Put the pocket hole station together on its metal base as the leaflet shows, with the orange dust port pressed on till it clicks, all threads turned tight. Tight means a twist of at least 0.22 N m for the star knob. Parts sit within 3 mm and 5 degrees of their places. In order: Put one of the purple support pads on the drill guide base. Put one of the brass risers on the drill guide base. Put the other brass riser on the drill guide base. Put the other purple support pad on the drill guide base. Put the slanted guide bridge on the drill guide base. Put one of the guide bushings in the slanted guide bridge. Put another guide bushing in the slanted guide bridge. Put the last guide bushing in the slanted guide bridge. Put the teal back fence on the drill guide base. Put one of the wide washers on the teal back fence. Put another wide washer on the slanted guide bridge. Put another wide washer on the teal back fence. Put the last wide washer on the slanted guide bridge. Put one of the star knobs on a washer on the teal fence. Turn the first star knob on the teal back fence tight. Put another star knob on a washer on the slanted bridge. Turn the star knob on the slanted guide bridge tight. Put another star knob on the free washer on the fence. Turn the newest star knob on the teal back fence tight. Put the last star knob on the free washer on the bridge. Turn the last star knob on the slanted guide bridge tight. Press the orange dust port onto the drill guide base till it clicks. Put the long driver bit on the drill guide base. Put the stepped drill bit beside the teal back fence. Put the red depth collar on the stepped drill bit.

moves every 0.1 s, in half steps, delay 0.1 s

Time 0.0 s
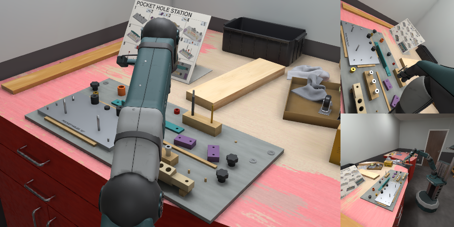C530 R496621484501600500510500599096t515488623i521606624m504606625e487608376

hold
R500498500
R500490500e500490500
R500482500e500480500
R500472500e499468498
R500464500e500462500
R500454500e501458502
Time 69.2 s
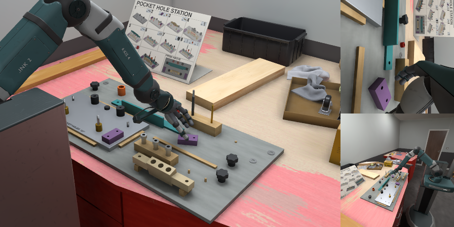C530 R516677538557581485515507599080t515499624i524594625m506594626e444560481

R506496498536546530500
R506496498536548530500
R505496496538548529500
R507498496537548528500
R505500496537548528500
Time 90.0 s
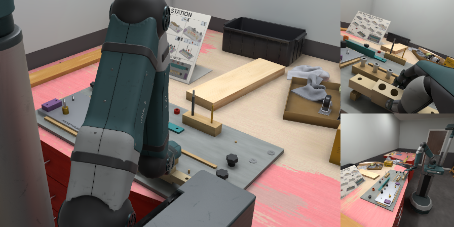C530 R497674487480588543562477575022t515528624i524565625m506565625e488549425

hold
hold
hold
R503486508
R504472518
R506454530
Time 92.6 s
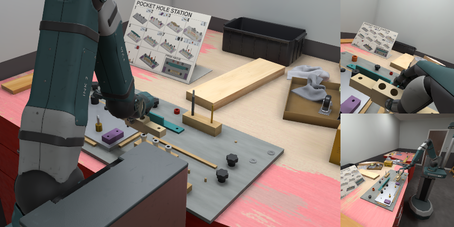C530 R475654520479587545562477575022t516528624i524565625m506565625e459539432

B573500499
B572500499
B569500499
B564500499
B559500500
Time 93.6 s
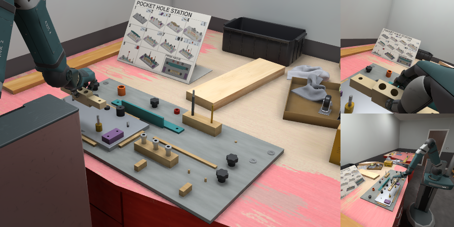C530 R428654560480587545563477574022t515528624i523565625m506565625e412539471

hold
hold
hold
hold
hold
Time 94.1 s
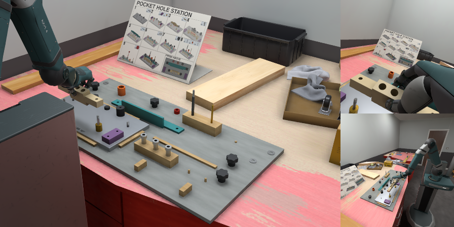C530 R426654561480587545563477574022t515528624i523565625m506565625e410539473

hold
hold
R499508498
R499516496499498498500
R498524494499496496500
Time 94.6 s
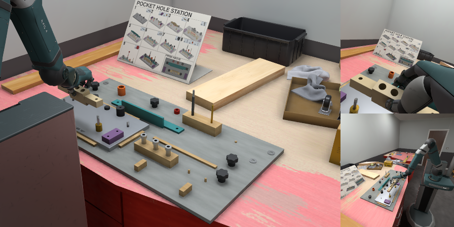C530 R426654561480587545563476574022t515528624i523565625m506565625e410540474

R498528494498496494500
R498524494
R498518494499498498500
R499508496499498498500
hold
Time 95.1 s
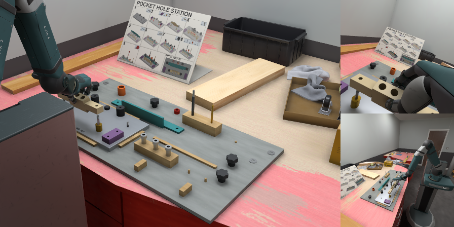C530 R425661560481588543560475576022t515528624i523565625m506565625e411542478

R500500500
hold
hold
R500502500
R500506500
R500508500
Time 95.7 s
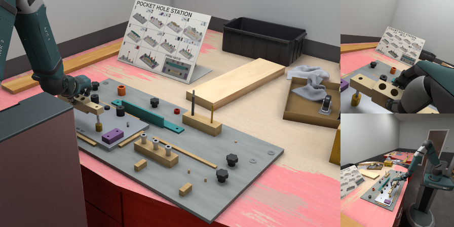C530 R425662560482588543560475576022t515528624i523565625m506565625e411543479

R500508500
R500506500
R500506500
R500506500
R500508500
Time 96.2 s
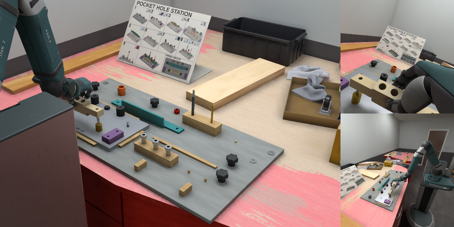C530 R425664560482588543560475576022t515528624i523565625m506565625e412544481

hold
hold
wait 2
R501502497
R501508497
R499516498
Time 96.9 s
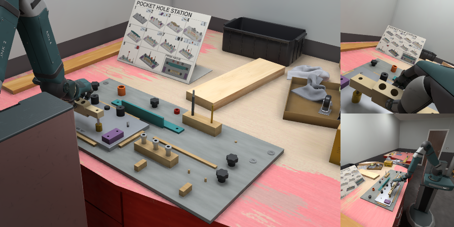C530 R425665560482588543560475576022t515528624i523565625m506565625e412545482

R500520500
R500522500
R500522500
R500518500
R500510500
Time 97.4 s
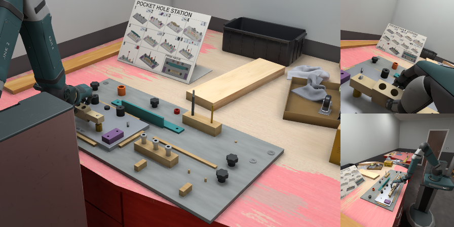C530 R425670560482588543560475576022t515528624i523565625m506565625e413548486

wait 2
Rt502530488i499483494
R500500500t501523492i499487496m500489496
Rt500508498i500496499m500496499
Rt500499500i499501500m500501500
R499500498500500500500t500497500i499503500m500503500
Rt500495500i499505500m500505500
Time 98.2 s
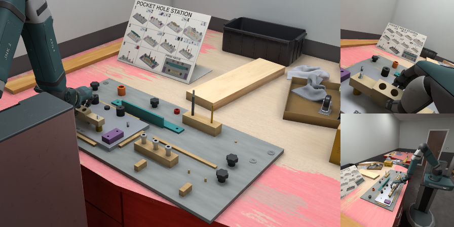C530 R425671560482588543560475576024t515527624i523566626m506566625e414550487

Rt500490500i500510500m500510500
Rt500492500i501508500m500508500
Rt500495500i501505500m500504500
Rt500499500i501500500
hold
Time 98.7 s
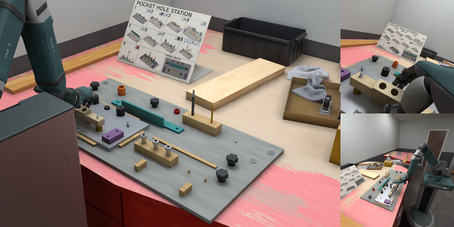C530 R425672560482588543560475576043t515518624i523576626m506575625e414550487

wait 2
R500486500
R500472500
R500466500
R500470500
R500482500
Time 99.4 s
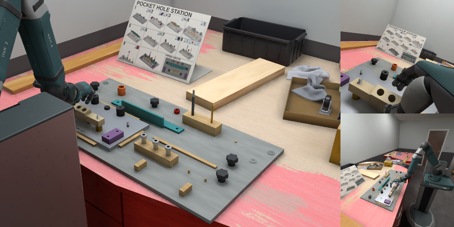C530 R425666560482588543560475576043t515518624i524575626m506575625e413547484

hold
hold
hold
R516492490497502499500t500503500i500498500m500499500
R535486478495506498500t501513498i500493499m500494499
R560484458490510495500t500505500i500497500m500498500
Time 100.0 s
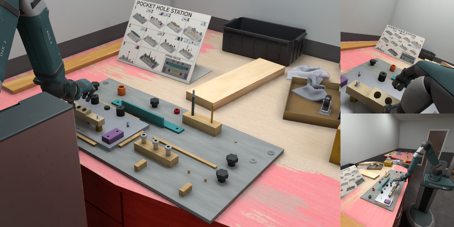C530 R427664559483589542560476576041t515519624i524574626m506575625e412545481

R579490447487512492500t501515497i499492498m500492498
R593496439484514491500t500502500i500498500m500498500
R597500437482514491500t499496501i500501500m500500501
R598500435480514492500m500503501
R600502434480514492500
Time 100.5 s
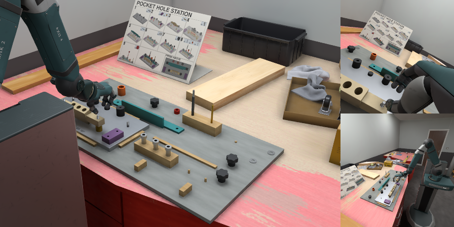C530 R448663544493594532567481572028t515527624i523569625m506570625e418540472

R600502434481514494500
R601502436482514496500
R603502435482514496500
R604502433482514496500
R603502431482514498500
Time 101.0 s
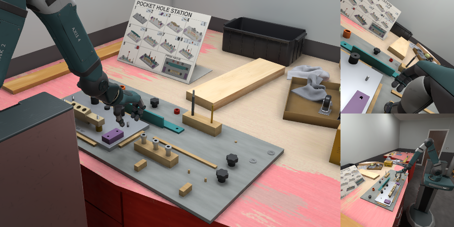C530 R472663528499598517575489565034t515523624i524571625m506571625e425539464

R601504431481512500500
R600508434481512500500
R595510438484510501500
R576514451487508500500
R552516465
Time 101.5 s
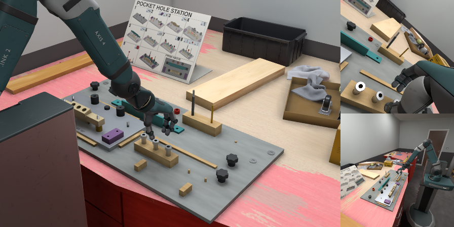C530 R496665512499600503581499558034t515523624i524571625m506571625e434540460

R527512480496502499500
hold
hold
hold
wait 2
R500512500
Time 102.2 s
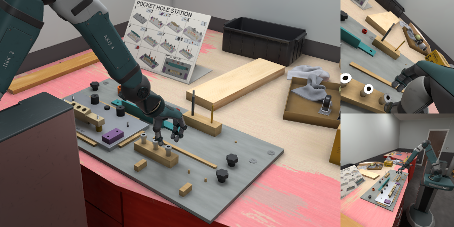C530 R501667509500600500582500557034t515523624i524571625m506571625e438542460

R500526500
R501532502
R501528502
R500516500
R500506500
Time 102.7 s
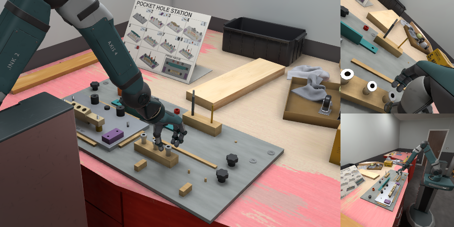C530 R501673509499600500582501557034t515523624i524571625m506571625e441545462

hold
hold
Rt500506500i500496500m500495500
hold
Ri500496500
Rt500505500i500496500m500495500
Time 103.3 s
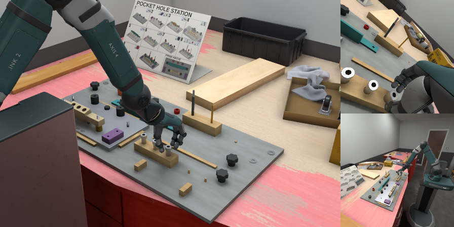C530 R501673509500600500582500557027t515526624i524568625m506568625e442546462

Rt500504500i500496500m500495500
Rt500504500i500496500
Rt500504500i500496500m500495500
Rt500499500i500496500m500495500
Rt500499500i500496500m500501500
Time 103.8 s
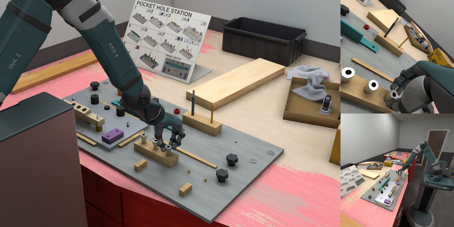C530 R501673509500600500582500557016t515532625i524563625m506562625e441546462

Ri500495500m500501500
Ri500497500
Rt501508498i500498499m500495499
Rt501513496i499497498m500493497
Rt501510497i499498498m500494498
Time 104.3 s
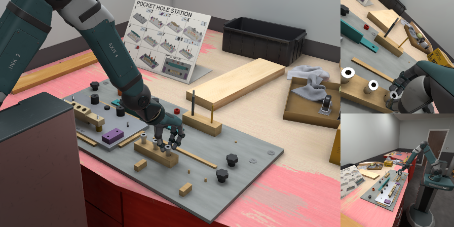C530 R501673509500600500582500557015t515530625i524559626m506562626e441546462

Rt501510497i499496498
Rt501511497i499495498m500494498
Rt501512497i499494499
hold
Rm499493497
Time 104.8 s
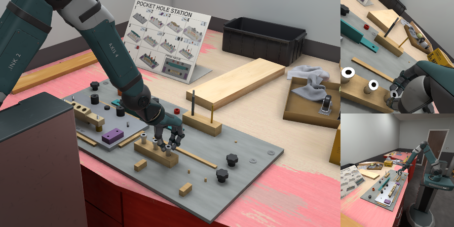C530 R501673509500600500582500557013t515532624i524560625m507560625e442546462

R500496500i499494498
R500482500
R500466500
R500454500
R494448502499498498500
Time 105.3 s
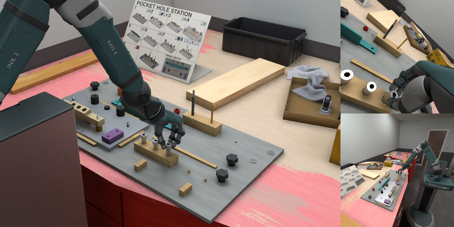C530 R501670509500600500582500557012t515533624i524559625m506560625e440544461

R475440515501492497500
R453436529501486496500
R429446541500478494500
R414462551500474494500t501513496
R406478558502470493500t501515495i498493497m500493497
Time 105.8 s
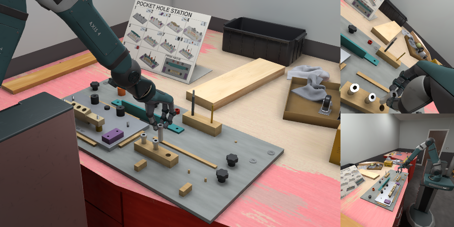C530 R493656514503600501576497565012t515533624i524559625m506560625e428537456

R402486561502468493500t501516495i498492497m500492497
R401492562502468493500t501517494
R401494562502468493500
R398496560504468492500
R399496562504468492500
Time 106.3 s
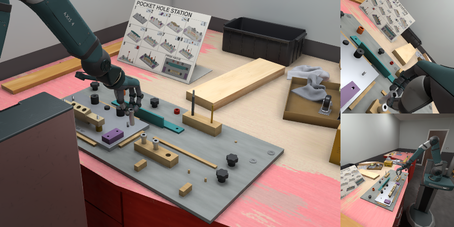C530 R469652528509600503556492583012t515533624i524559625m506560625e417533456

R396496561504468494500
R398496560504468494500
R398496560504466494500
R398496560504468494500
R398498560506468494500
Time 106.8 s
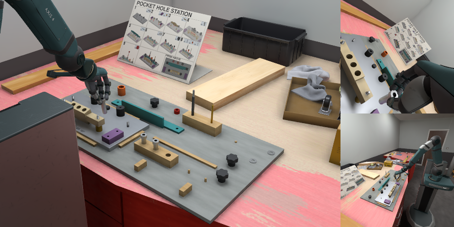C530 R446651542514599510529487595012t515533624i524559625m506560625e411533459

R398500560506468494500
R399502558506470494500
R406504553505474496500
R428510542505480496500
R450512528504486499500
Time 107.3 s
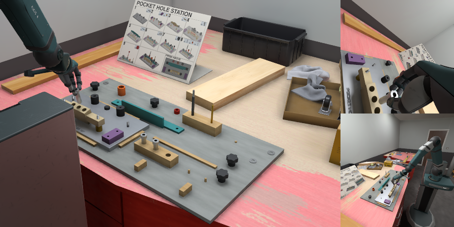C530 R422651557517597518503482598012t515533624i524559625m506560625e406535465

R471510514
Rt502510497i499494498m500493497
hold
hold
R501512502502496495500t501511497m500494497
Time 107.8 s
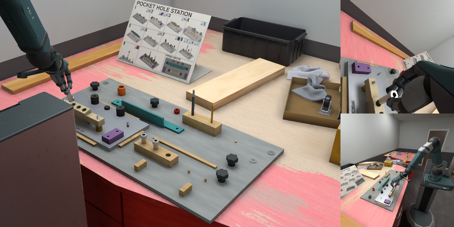C530 R416652560516597520497480598012t515533624i524559625m506560625e404536469

R503522503503492490500
R503522503
R503514503501498497500
R503510501
R501508502
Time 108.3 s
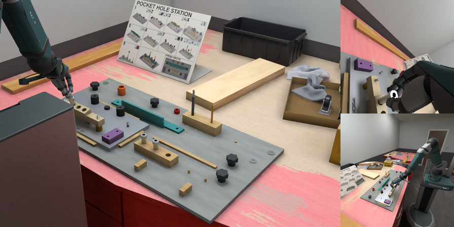C530 R416656561520596522492479597012t515532624i524559625m506559625e405538472

R501506502
hold
hold
hold
R501510502
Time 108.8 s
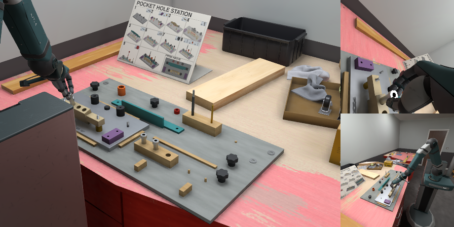C530 R417657561520595522493479597012t515532624i524559625m506559625e405539474

R504522505
R506532506500502500500
R507534508
R504530507
R504524505
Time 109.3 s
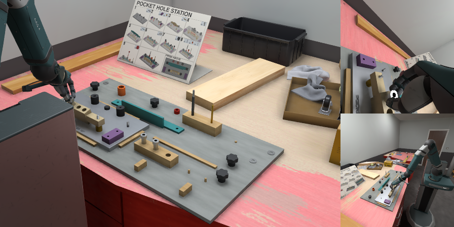C530 R418663563520595522493479597012t515532624i524559625m506559625e406542479

hold
hold
R500500500
hold
Rt500509497i499496498m500496498
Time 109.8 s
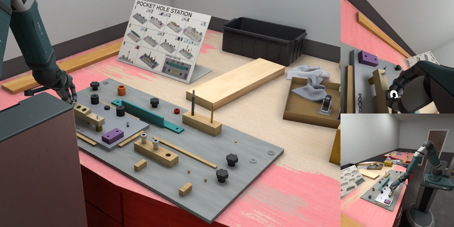C530 R418666563520595522493479597012t515532624i524559625m506559625e407544482

Rt500503499i500498499m500499499
Rt500499500i500501500m500501500
Rt500497500i500503500m500503500
Rt500495500i500505500m500505500
Rt500491500i500510500m500510500
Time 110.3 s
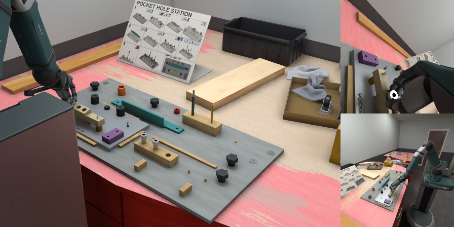C530 R418666563520595522493479597017t515530624i524561625m506562625e407544482

Rt500494500m500508500
Rt500497500i500505500m500505500
hold
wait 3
R499482496t500499500i500502500m500501500
R505466490501504502500
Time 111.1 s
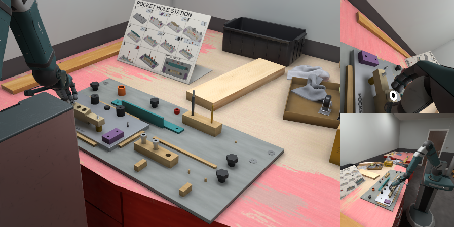C530 R418666563520595522493479597032t515524624i524570625m506570625e407544482

R530466477498514507500
R559482463496526512500
R578494456495532516500
R582498455497534516500
R582500455497534516500
